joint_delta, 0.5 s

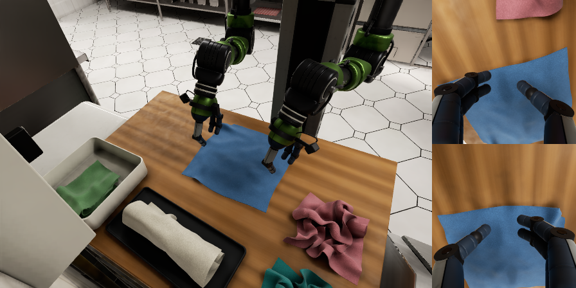R joints -15 1 114 -11 -77 -165, 506 -131 53, -2 0 -100, -100 3 2, 40, tips 0 -29 146, 12 28 146, -12 28 146. L joints -14 3 112 6 -75 172, 515 100 56, -1 0 -100, 92 -39 -1, 39, tips 0 29 146, 12 -28 147, -12 -28 147. Torso joints 686. Base. Camera 961 200 600, -57 -39 -72, -49 87 -7

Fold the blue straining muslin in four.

R512488471514539489499t500501500i500500500m500500500 L480486471497532499501t500500500i500500500m500500500 B500500500
